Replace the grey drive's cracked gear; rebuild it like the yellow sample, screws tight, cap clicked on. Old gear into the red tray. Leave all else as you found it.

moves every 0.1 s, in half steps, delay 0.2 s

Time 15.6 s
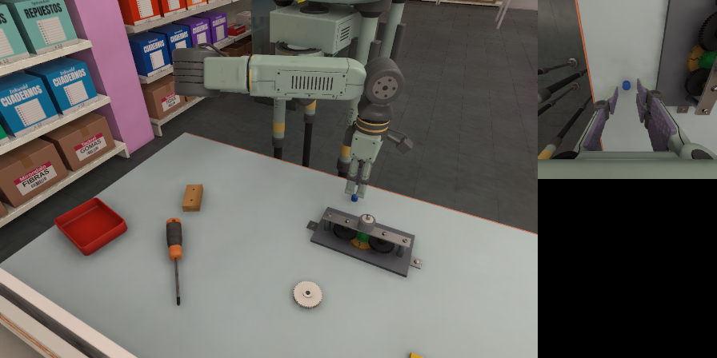C539 R551614389500600499454499411035e464558410

R492460432
R493478441
R494490454
R494492449
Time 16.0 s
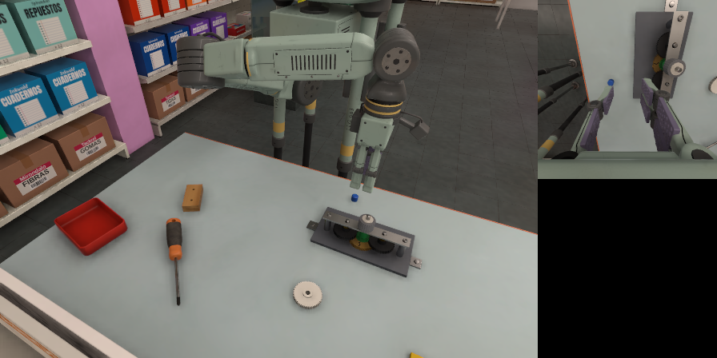C539 R550602376500600500454500411044e467555408

R491496427
R491506423
R493522441
R495536467
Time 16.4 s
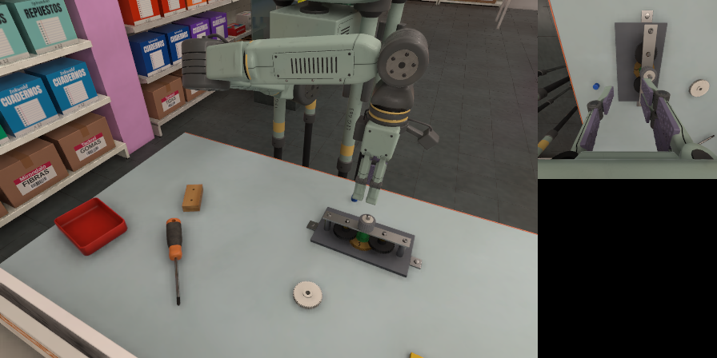C539 R548601363500600500454500411044e471556405

R497548485
R500548496e493530493
R500540500
R501526502
